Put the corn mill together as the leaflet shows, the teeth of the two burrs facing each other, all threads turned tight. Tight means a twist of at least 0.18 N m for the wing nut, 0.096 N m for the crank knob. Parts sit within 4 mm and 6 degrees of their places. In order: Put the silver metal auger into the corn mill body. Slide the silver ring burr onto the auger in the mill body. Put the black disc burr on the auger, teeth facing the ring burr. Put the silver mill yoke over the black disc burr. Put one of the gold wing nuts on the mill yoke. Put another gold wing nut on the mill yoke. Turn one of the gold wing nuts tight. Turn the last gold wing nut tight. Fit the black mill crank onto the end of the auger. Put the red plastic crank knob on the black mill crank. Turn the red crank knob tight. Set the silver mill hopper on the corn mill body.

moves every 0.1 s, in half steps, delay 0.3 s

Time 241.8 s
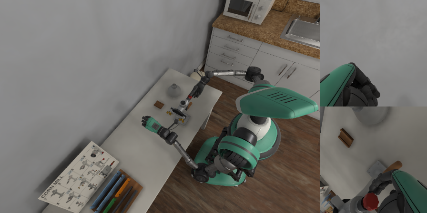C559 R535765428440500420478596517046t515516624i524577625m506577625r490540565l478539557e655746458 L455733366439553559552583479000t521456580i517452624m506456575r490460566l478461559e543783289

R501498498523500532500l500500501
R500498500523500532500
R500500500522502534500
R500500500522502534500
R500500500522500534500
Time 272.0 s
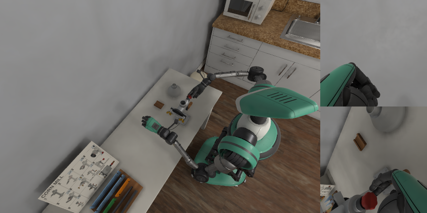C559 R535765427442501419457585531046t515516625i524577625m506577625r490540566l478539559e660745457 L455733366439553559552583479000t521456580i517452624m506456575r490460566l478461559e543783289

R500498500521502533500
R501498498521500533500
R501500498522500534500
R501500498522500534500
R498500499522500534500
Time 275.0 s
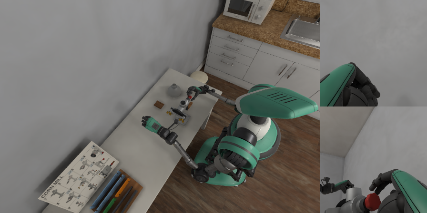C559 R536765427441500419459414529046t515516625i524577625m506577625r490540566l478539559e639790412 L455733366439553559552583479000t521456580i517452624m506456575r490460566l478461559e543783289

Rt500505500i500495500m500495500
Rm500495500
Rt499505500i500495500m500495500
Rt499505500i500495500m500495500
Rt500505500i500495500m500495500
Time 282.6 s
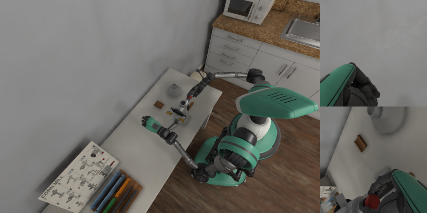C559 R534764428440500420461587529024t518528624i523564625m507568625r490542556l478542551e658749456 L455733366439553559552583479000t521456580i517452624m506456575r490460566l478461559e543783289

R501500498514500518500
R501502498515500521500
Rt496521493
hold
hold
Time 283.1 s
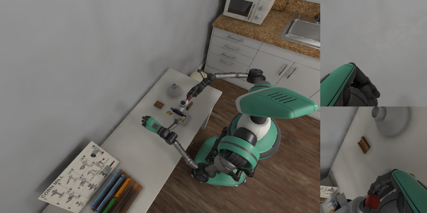C559 R534764428440500420455582534023t518528624i523564625m507568625r490542556l478542551e659749456 L455733366439553559552583479000t521456580i517452624m506456575r490460566l478461559e543783289

hold
hold
hold
hold
hold
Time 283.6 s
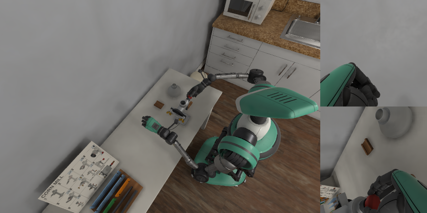C559 R534764428440500420452580536023t517528624i523564625m507568625r490542556l478542551e660750455 L455733366439553559552583479000t521456580i517452624m506456575r490460566l478461559e543783289

R500500500500500500500t495521493i499491497
hold
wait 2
Rt498516495i499495498m500491497
Rt499505499i500498500m500497499
Rt500499500i500501500m500501500
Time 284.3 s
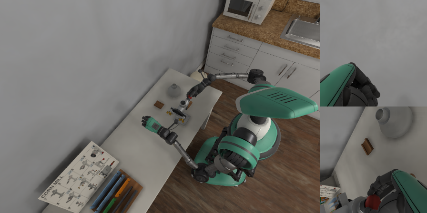C559 R534764428440500420452580535023t515528624i524563624m507569625r490542556l478542551e660750455 L455733366439553559552583479000t521456580i517452624m506456575r490460566l478461559e543783289

Rt500499500i500502500m500501500
Rt500499500i500502500m500502500
Rt499498500i500503500m500502500
Rt499494500i500507500m500505500r500499501l500499501
Rt499490500i499512501m500508500r500497503
R500498500t500492500i499510501m500505500r500498506l500499504
Rt500496500l501499503
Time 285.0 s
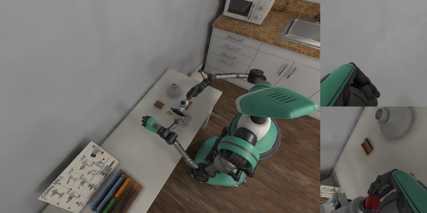C559 R534764428440500420452580535029t515525625i524566625m507571626r490542556l478542551e660750455 L455733366439553559552583479000t521456580i517452624m506456575r490460566l478461559e543783289

Rl501499506
Rr500500502
Rr500500502l500499504
Rr500500502l500500502
Rr500500502
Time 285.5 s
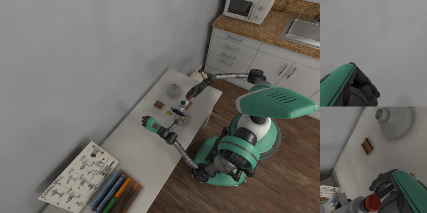C559 R534764428440500420452580536046t515516625i523577626m507578626r490540562l479540556e660750455 L455733366439553559552583479000t521456580i517452624m506456575r490460566l478461559e543783289

Rr500500502
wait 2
R509500512
R518500523501500498500
R527490535
R529476539
R527456537
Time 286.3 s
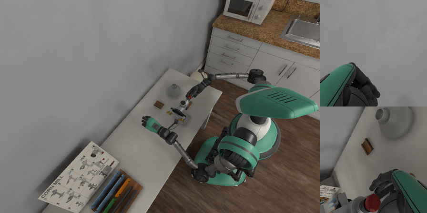C559 R534764428440500420452580536046t515516625i523577626m507578626r490540566l478539559e660749455 L455733366439553559552583479000t521456580i517452624m506456575r490460566l478461559e543783289

R520444530
R513456517
hold
hold
hold
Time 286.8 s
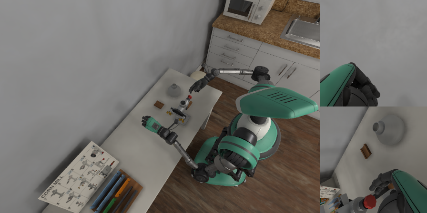C559 R540758437440501420453580536046t515516625i523577626m507578626r490540566l478539559e666743456 L455733366439553559552583479000t521456580i517452624m506456575r490460566l478461559e543783289

hold
Rt500499500i500502500m499499499
Rt500494501i498509501m499489495
Rt500483501i495519501m498474480
Rt501476499i495521499m500468460
Rt501478498i494519497m501479461
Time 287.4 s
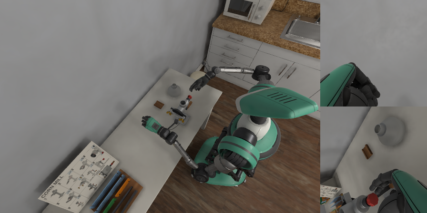C559 R541754438440501420453580536047t515516625i523578626m506577625r490540566l478539559e667742456 L455733366439553559552583479000t521456580i517452624m506456575r490460566l478461559e543783289

Rm501491473
Rm500499488
Rm500499493
hold
R500492507505502504500t499507501i499495501
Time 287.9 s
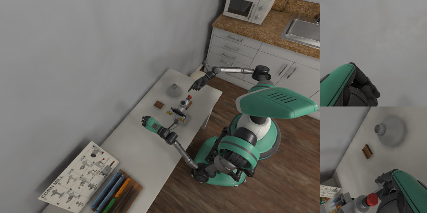C559 R541754438440501420453580536071t515488623i516605624m506544580r490540566l478539559e667742456 L455733366439553559552583479000t521456580i517452624m506456575r490460566l478461559e543783289

R501480518514506511500t499513502i499489502
R501476536524510515500t500516501i500489501
R496484549529512519500t500513500i500488500
R488498560530512517500t500510500i500489500
R479514569530512517500t500506500i500488500
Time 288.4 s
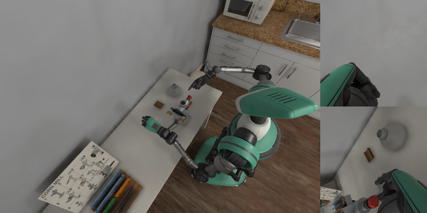C559 R541752440438503421450576542059t515497624i515598625m506543575r490540566l478539559e668741456 L455733366439553559552583479000t521456580i517452624m506456575r490460566l478461559e543783289

R473526577530514517500t500507500i500494500
R469536579530514517500i500495500
R465544578530514517500t500506500i500496500m500500499
R460550577530514517500t500499500i500498500m500501500
R458556573530514517500t500503500i500495500
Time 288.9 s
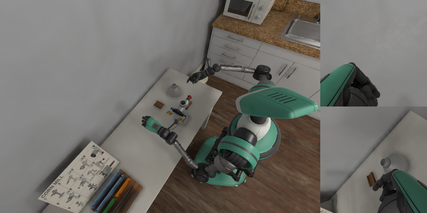C559 R537754457429513431446554565037t515511624i515582625m506543575r490540566l478539559e668741456 L455733366439553559552583479000t521456580i517452624m506456575r490460566l478461559e543783289

R456558569530514517500t500499500i500501500
R456558559530514517500e454548485
R456556549531514518500
R458552533531516518500m500499500
R461548516530516517500
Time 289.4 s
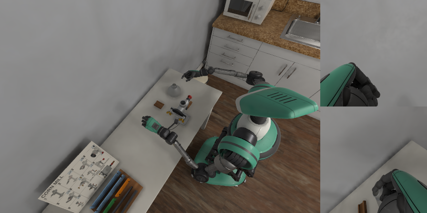C559 R527768477420519443449527581032t515514624i515579625m506544574r490540566l478539559e659753454 L455733366439553559552583479000t521456580i517452624m506456575r490460566l478461559e543783289

R471534506525512513500
R486518502
hold
hold
R500500500
